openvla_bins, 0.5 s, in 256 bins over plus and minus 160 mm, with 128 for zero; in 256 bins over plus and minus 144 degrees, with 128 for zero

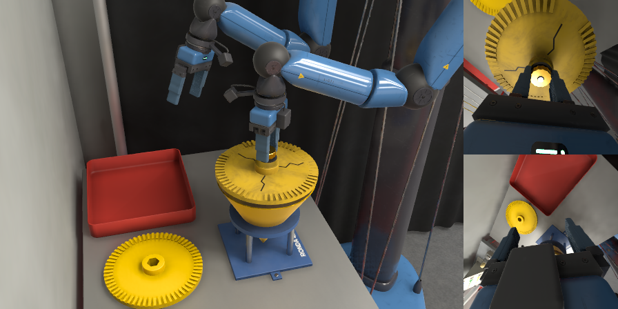R -117 -150 1255, -30 85 43, 45 -27 85, 94. L 81 -8 1151, 0 83 56, 48 -49 72, 37. Base. Camera 941, 0 -83 -56

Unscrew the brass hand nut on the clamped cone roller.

128 128 128 128 128 128 255 128 129 128 128 117 120 147 128 128 128
